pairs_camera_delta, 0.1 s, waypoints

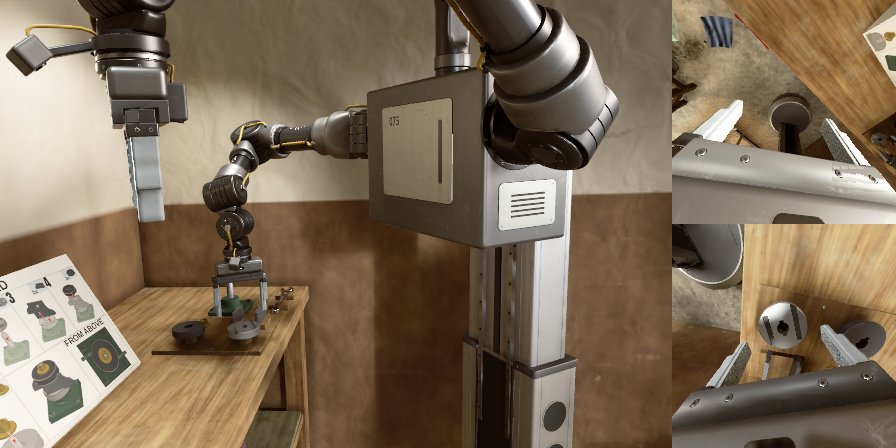R -232 207 1196, 4 99 17, -94 9 -33, 98. L -187 -22 480, 3 99 16, -42 -13 90, 110. Base. Camera 489, -4 -99 -16

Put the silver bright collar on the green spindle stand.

R: position x=+2 y=+12 z=+0 rotation rx=-0.2 ry=-0.2 rz=+0.2 grip=+1 | L: position x=+0 y=+1 z=-1 | base forward=+0 left=+0 turn_left=+0.1
